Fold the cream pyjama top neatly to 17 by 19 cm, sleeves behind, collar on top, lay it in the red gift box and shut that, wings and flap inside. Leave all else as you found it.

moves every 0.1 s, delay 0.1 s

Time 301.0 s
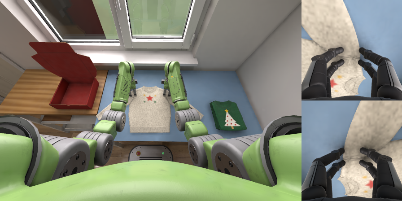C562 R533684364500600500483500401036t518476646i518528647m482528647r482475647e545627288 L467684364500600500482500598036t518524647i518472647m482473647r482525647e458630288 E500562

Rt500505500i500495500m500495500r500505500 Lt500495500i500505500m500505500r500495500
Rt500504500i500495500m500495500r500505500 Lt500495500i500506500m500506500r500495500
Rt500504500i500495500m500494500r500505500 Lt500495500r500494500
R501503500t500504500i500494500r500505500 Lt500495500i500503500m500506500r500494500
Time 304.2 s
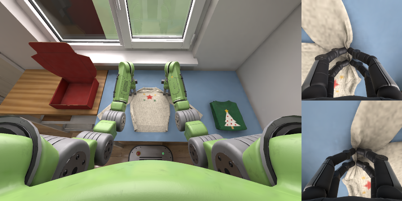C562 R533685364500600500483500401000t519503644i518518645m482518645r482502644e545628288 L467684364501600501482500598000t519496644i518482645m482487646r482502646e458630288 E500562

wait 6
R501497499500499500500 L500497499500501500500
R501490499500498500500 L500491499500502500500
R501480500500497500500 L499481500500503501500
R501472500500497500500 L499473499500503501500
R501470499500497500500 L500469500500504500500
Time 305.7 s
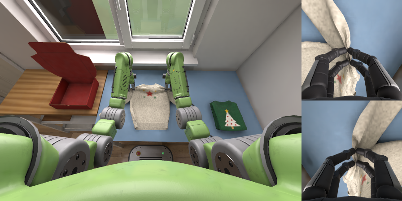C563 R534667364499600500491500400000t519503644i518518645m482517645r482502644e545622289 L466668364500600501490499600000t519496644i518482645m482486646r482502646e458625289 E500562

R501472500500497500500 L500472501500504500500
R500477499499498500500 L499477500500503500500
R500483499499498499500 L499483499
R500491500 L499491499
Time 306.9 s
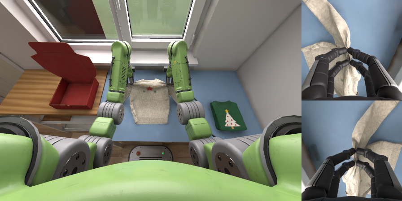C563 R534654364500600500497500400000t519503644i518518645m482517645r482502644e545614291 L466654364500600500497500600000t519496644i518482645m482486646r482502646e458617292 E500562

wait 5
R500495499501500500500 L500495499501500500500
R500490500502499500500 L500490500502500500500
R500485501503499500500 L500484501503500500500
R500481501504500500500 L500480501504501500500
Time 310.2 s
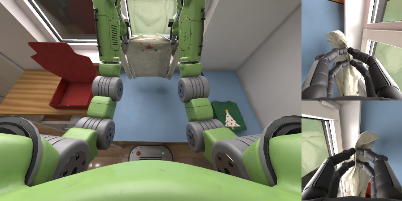C563 R534594392500588547500547412000t519503644i518518645m482517645r482501644e542591306 L466594392500588547499453588000t519496644i518482644m482487646r482502646e460593308 E500562

R500499499
Re501492493 Le498483486
hold
hold
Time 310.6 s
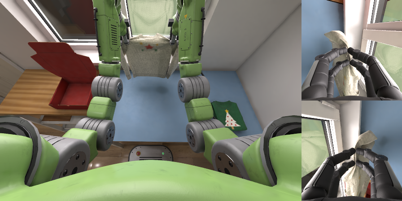C563 R534594392500588547500547412000t519503644i518518645m482517645r482501644e542590305 L466594392500588547500453588000t519496644i518482644m482487646r482502646e460590305 E500562

Re501497497 Le499496497
hold
hold
hold
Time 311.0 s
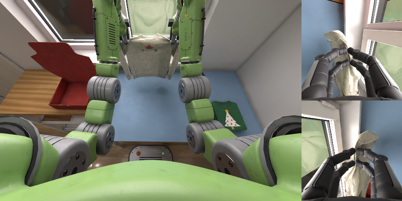C563 R534594392500588547500547412000t519503644i518518645m482517645r482501644e542589305 L466594392500588547499453588000t519496644i518482644m482487646r482502646e459588303 E500562

hold
hold
R500499498
hold
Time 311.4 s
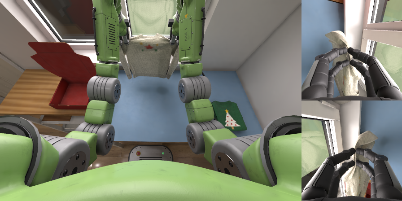C563 R534594392500588547500547412000t519503644i518518645m482517645r482501644e542589305 L466594392500588547499453588000t519496644i518482644m482487646r482502646e459588303 E500562

hold
hold
hold
hold
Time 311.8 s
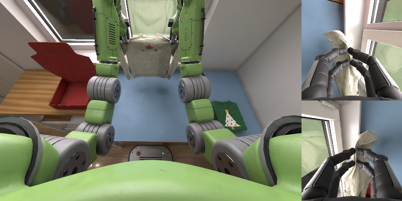C563 R534594392500588547500547412000t519503644i518518645m482517645r482501644e542589304 L466594392500588547499453588000t519496644i518482644m482487646r482502646e459588303 E500562

hold
hold
hold
hold
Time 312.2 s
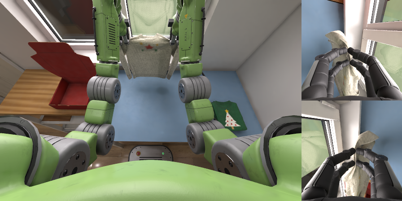C563 R534594392500588547500547412000t519503644i518518645m482517645r482501644e542589305 L466594392500588547499453588000t519496644i518482644m482487646r482502646e459588303 E500562

hold
hold
hold
hold
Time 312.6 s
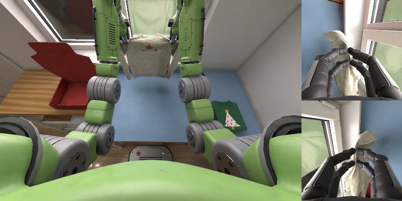C563 R534594392500588547500547412000t519503644i518518645m482517645r482501644e542589305 L466594392500588547499453588000t519496644i518482644m482487646r482502646e459588303 E500562

hold
hold
hold
hold
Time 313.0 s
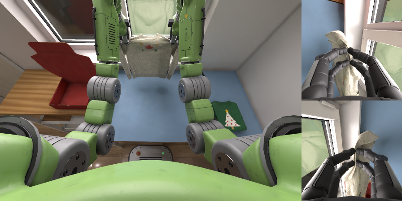C563 R534594392500588547500547412000t519503644i518518645m482517645r482501644e542589305 L466594392500588547499453588000t519496644i518482644m482487646r482502646e459588303 E500562

R500502498 L500502498
R500506498 L499505498
R500510498 L499509498
R501512497 L499513497
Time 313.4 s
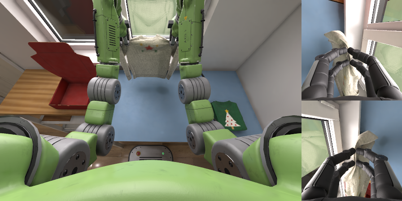C563 R534596392500588547500547412000t519503644i518518645m482517645r482501644e542590304 L466596392500588547499453588000t519496644i518482644m482487646r482502646e459589303 E500562

R501515496 L500516496
R501518495 L500518495
R500520494 L500520493
R500521493 L499521492500501501500
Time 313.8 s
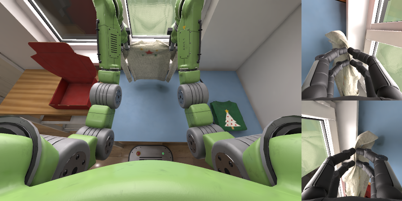C563 R534604391500588547500547412000t519503644i518518645m482517645r482501644e543596302 L466604391500588547499453588000t519496644i518482644m482487646r482502646e459594301 E500562

R500521491501500500500 L499520491501501501500
R500519490 L500519489
R500517487501500500500 L500517487501500500500
R500516485501500499500 L500516485502500500500
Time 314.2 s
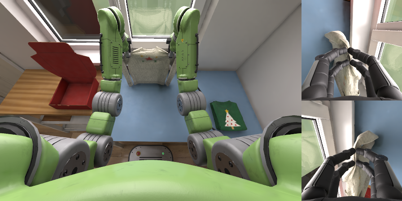C563 R534613387500588548500548412000t519503644i518518645m482517645r482501644e543604297 L466613387500588548500452588000t519496644i518482644m482487646r482502646e459602296 E500562

R500516482501500499500 L500516482
R500515480502500500500 L500515480501500500500
R501515478 L500514478501500500500
R501514477501500500500 L500514477501500500500
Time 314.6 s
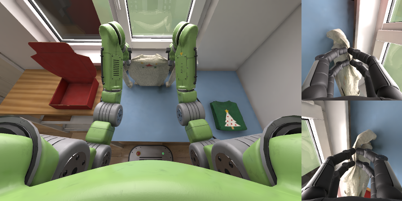C563 R534620380500586550500550414000t519503644i518518645m482517645r482501644e544612290 L466620380500587550500450587000t519496644i518482644m482487646r482502646e458610288 E500562

R500514477501500500500 L499514477501500500500
R500514477501500500500 L499514477501500500500
R500514477501500500500 L499515477501500500500
R501515477501500500500e503513475 L500515477501500500500
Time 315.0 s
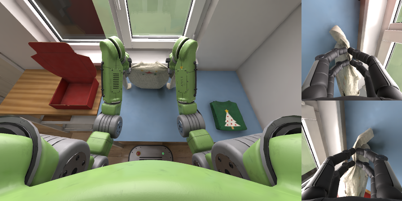C563 R534626370500585552500552415000t519503644i518518645m482517645r482501644e545620280 L466626370500586552500448586000t519496644i518482644m482487646r482502646e457618278 E500562

R501515478501500500500e504510473 L500515478502500500500
R500515479502500499500e503512475 L500515479e499508487
R500516480502500499500 L500515480502500501500
R500516481502500500500 L500516480503500501500
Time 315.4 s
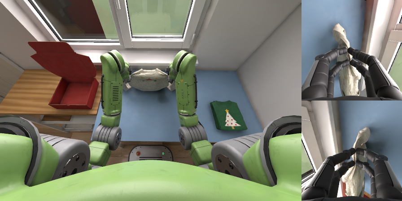C562 R534632362500584554500554416000t519503644i518517645m482517645r482501645e546624268 L466632361500584553500447584000t519496644i518482644m482487646r482502646e456623267 E500562

R500516481502500500500 L500516480502500500500
R500516480502500500500 L499516481502500500500
R501516480502500500500 L499517481502500500500
R501517481502500500500 L500517481503500500500
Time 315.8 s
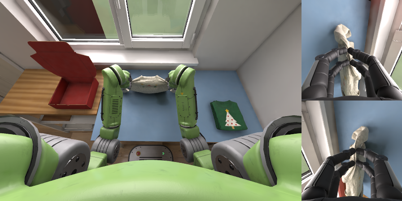C562 R534639353500582557500557418000t519502644i518517645m482517645r482501645e548630257 L466639353500582557500443582000t519496644i518482644m482487646r482502646e455629256 E500562

R500517481503500500500 L500516481503500500500
R500517481503500500500 L500516481502500500500
R500516481502500500500 L500516481502500500500e494502469
R500516481502499500500 L500516481503500500500
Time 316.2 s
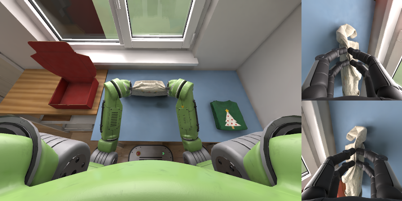C562 R534647346500580560500560420000t519502644i518517645m482517645r482501645e551634245 L466646346500580560500440580000t519496644i518482644m482487646r482502646e453633244 E500562

R501516480503500500500 L499516480503500500500
R501516480503500500500 L499516480502500500500
R500515480502500500500 L500515480502500500500
R500515480502500500500 L500515480503500501500
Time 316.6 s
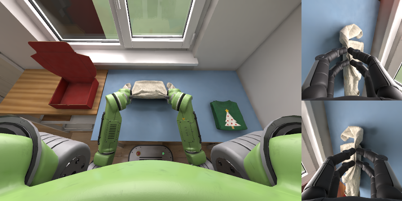C562 R534653339500578563500563422000t519502644i518517645m482517645r482501645e555636232 L466653339500578562500438578000t519496644i518482644m482487646r482502646e449634230 E500562

R500515480502500500500 L500515480
R500515480502500500500 L500515480502500500500
R500515480502500500500 L500515480502500500500
R501515480502500500500 L499515480502500500500
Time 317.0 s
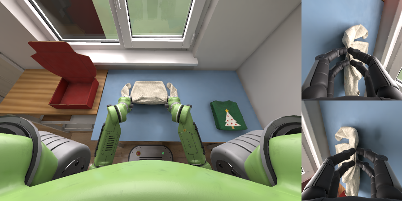C562 R534660329500576565500565424000t519502644i518517645m482517645r482501645e560635221 L466660329500576565500435576000t519496644i518482644m482487646r482502646e445633218 E500562

R501515480502500500500 L499515480502500500500
R500514480502500500500 L500514480502500500500
R500514480502500499500 L500514479502500500500
R500514479 L499514479502500500500
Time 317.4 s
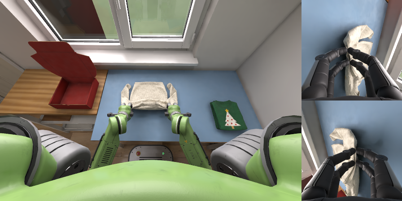C562 R534667321500574568500568426000t519502644i518517645m482517645r482501645e567632211 L466666320500574567500433574000t519496644i518482644m482487646r482502646e439630208 E500562

R500514479502500500500 L499514480
R501514480 L500513480502501500500
R501513481501499500500 L500513481
R500512483501500500500 L500512483501500500500
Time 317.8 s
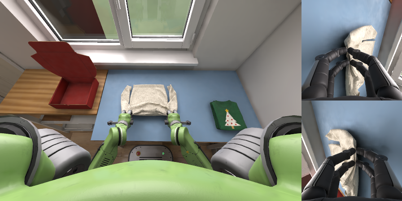C562 R534673312500572569500569428000t519502644i518517645m482517645r482501645e577628206 L465672312500572569501431572000t519496644i518482644m482487646r482502646e431626201 E500562

R500510486501500500500r500536470 L500510486501499500500
R500508489501500500500 L500508489501500500500
R500506491501500500500 L499506492501500500500
R501504493 L499504494
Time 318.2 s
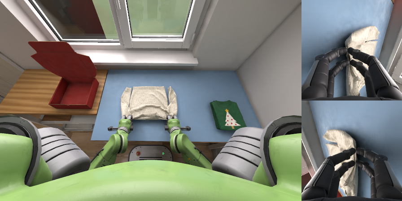C562 R534677306500571571500571429000t519502644i518517645m482517645r482501645e586625206 L465676306500571570500430571000t519496644i518483644m482487646r482502646e422622200 E500562

R501502497 L500501497t500479484i500533481
L500500499e496505502
Le498505501
R500500500
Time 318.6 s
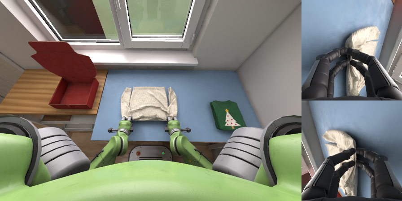C562 R535677305500570571500571430000t519502644i518517645m482517645r482501645e589624207 L465677305500570571500429570000t519494643i518485644m482487646r482502646e418622200 E500562

hold
hold
hold
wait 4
R500500500501500500500 L500500500501500500500
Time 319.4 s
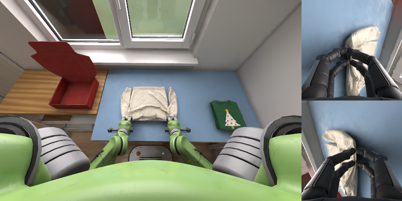C562 R534677305500571571500571429000t519502644i518517645m482517645r482501645e589624207 L465677305500571571500429571000t519494643i518485644m482487646r482502646e418623200 E500562

R500500499502500500500 L500500499502500500500
R500500498504500500500 L500500498504500501500
R500500498505500500500 L500500499505500501500
R500500499506500499500 L500500499506500500500
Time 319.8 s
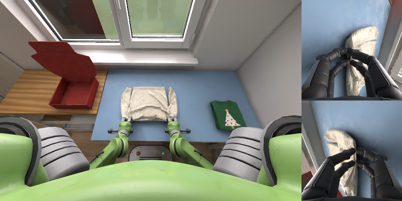C562 R534677304499567574500574433000t519502644i518517645m482517645r482501645e592624208 L465677304500568574501426568000t519494643i518485644m482487646r482503646e415622202 E500562

R501499498506500499500 L499500498507500500500
R501499498507500500500 L499500498507500500500
R500499498507500500500 L500499498507500500500
R500500498507500500500 L500500498507500500500
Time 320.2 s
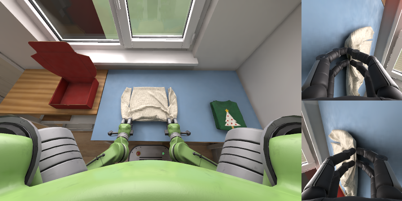C562 R535677304500560580500580440000t519502644i518517645m482517645r482501645e599623215 L465677303500560580500420560000t519494643i518485644m482487646r482503646e406621208 E500562

R500500498507501500500 L500500499507500500500
R500499498507501500500 L500500499507500500500
R501499498507500499500 L500499498507500500500
R501500498507500499500 L500500498507499501500
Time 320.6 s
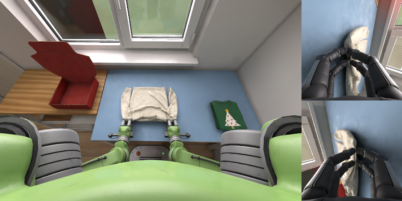C562 R534676303500552585500585448000t519502644i518517645m482517645r482501645e605623226 L466676303500552585500415552000t519494643i518485644m482487646r482503646e398620220 E500562

R500500498507500500500 L500500498507499501500
R500500498507500500500 L500500498507500500500
R500499498507500500500 L500499498507500500500
R500499498506501500500 L500499499506500500500
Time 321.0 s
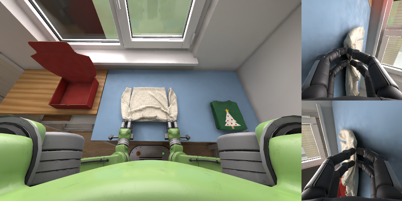C562 R534676302500542591500591458000t519502644i518517644m482517645r482501645e607624238 L465676302500542591500409542000t519494643i518485644m482487645r482503646e394621237 E500562

R500499498505501500500 L500499499505500500500
R501500498504500499500 L500500498504499500500
R501500499503500500500 L500500498503499500500
R500500499
